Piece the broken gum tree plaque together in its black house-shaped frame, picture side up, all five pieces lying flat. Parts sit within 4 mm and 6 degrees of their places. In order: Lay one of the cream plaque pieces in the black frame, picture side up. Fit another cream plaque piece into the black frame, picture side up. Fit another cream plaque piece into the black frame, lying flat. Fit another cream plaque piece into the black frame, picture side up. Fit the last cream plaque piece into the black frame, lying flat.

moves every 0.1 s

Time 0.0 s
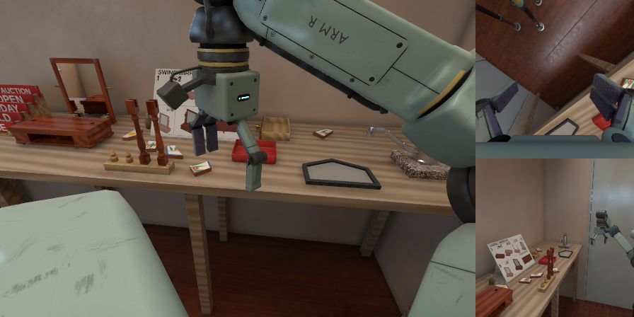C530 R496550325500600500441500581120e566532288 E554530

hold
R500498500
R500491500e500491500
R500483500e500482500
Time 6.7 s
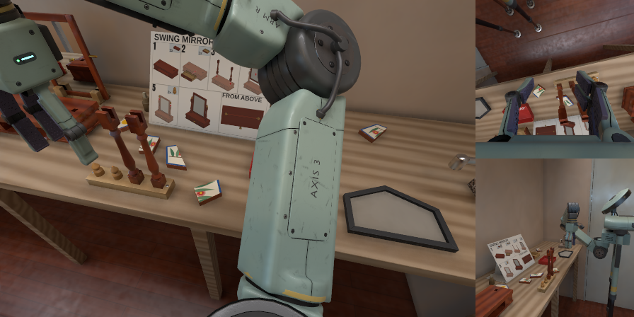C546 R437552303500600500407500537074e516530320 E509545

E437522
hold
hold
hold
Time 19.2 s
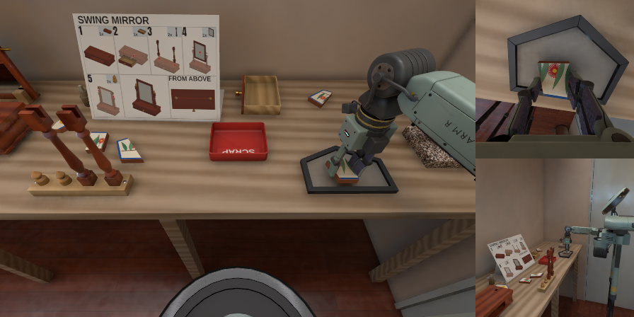C549 R565609336500600500598500519047e589556249 E500549

R500508499
R500506498
R500504498
R500503499
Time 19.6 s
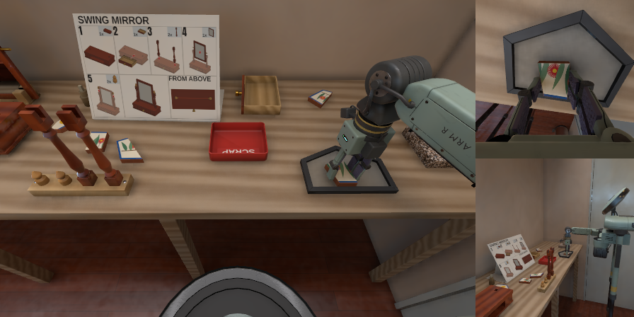C549 R566612335500600500598500519047e589558248 E500549

R500503500
R500502500
hold
hold
R500500500500500500510
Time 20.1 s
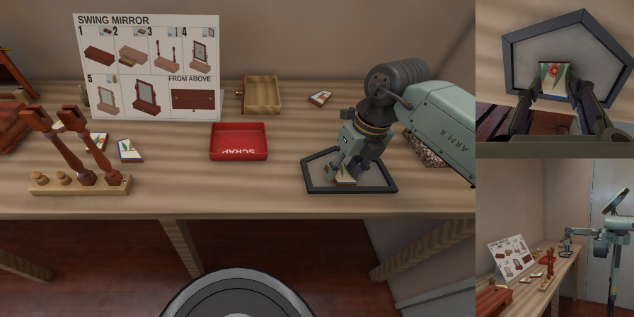C549 R566613335500600500598500519047e589558248 E500549

R500500500500500500508
hold
hold
hold
hold
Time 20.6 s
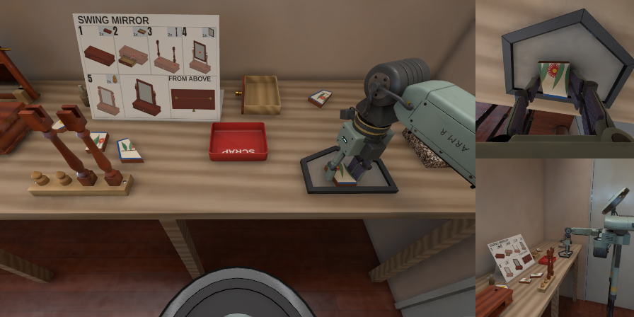C549 R566613335500600500598500519056e589558248 E500549

R499489500500501500500
R497479501500502500500
R489476505500505500500
R478482509500508500540
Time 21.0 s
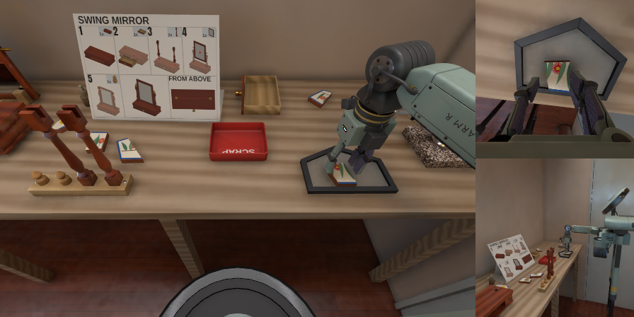C549 R562605336500600500599500514056e588554249 E500549

R465490515500511500540
R456496519500513500540
R450500521499514500539
R449500521500514500500
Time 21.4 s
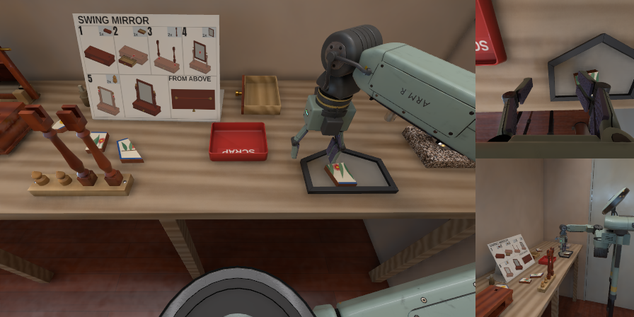C549 R544603344500600500600500495083e585548261 E500549

R449500521500514500500e489498543
R449500521500514500500e489507546
R449501522500515501500
R449500521501515501500e480496542
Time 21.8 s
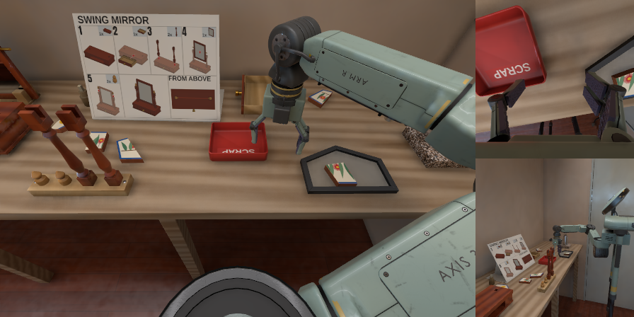C549 R522604353500600499597500474102e579548280 E500549

R447499521501515500500e479504545
R447500520501514500500e476506545
R448501519500514501500
R447500517500515501500
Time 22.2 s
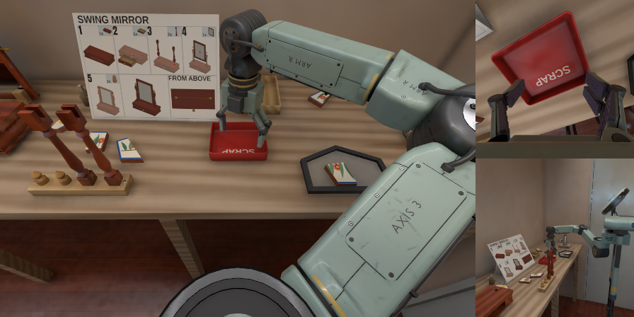C549 R500603361500600500589500455102e568548298 E500549

R446499515501515500500e467500538
R446500513501514500500e468509537
R445500511500514501500e464506535
R446500509500514500500e462498529
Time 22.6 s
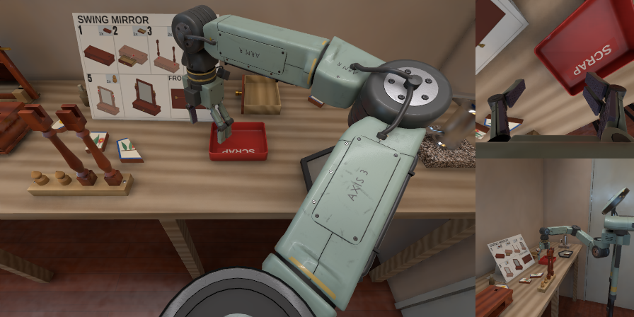C549 R477603365500600499578499437102e554549313 E500549

R444500507501515500500
R445500505501514500500
R445500504501514501500
R445500502501514501500
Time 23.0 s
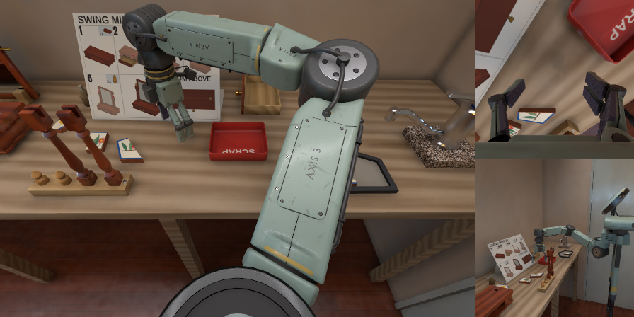C549 R454603367500600500563500422102e535546323 E500549

R444500500500515501500e455500517
R443500500500515500500e452511519
R444500500500514500500e452513516
R444500500501514500500e450507511
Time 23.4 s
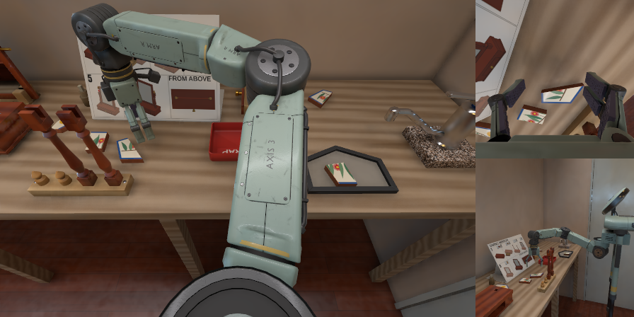C549 R430603367500600499545499411102e515549330 E500549

R444500499501514500500
R445500499501514501500
R446500500501514501500
R449500500501513501500
